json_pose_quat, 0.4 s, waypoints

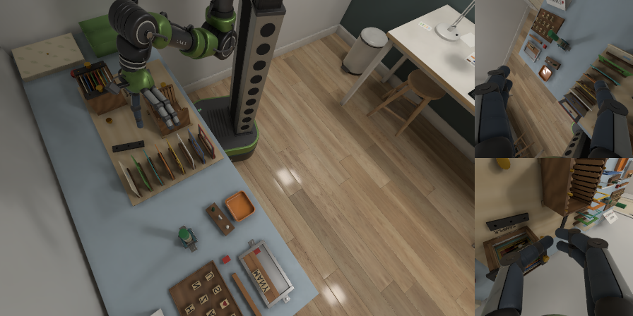R 417 117 212, 8 66 -75, -36 72 59, 3, tips 0 -9 143, 12 11 145, -12 11 145. L 346 535 359, -16 67 -73, 67 -47 -58, 126, tips 0 75 145, 12 -74 147, -12 -74 147. Base. Camera 262 915 917, -18 -38 -91, -97 24 9
{"right": {"position": [0.417, 0.117, 0.212], "rotation": [0.103, -0.159, 0.921, 0.341], "gripper": 0.003, "thumb": [0.000, -0.009, 0.143], "index": [0.012, 0.011, 0.145], "middle": [-0.012, 0.011, 0.145]}, "left": {"position": [0.346, 0.535, 0.359], "rotation": [0.365, -0.855, -0.363, -0.064], "gripper": 0.126, "thumb": [0.000, 0.075, 0.145], "index": [0.012, -0.074, 0.147], "middle": [-0.012, -0.074, 0.147]}, "base": [0.000, 0.000, 0.000]}

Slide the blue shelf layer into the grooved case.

{"right": {"position": [0.381, 0.128, 0.219], "rotation": [0.041, -0.518, 0.837, 0.171], "gripper": 0.012, "thumb": [0.000, -0.015, 0.145], "index": [0.012, 0.014, 0.146], "middle": [-0.012, 0.014, 0.146]}, "left": {"position": [0.338, 0.535, 0.363], "rotation": [0.373, -0.851, -0.366, -0.059]}}
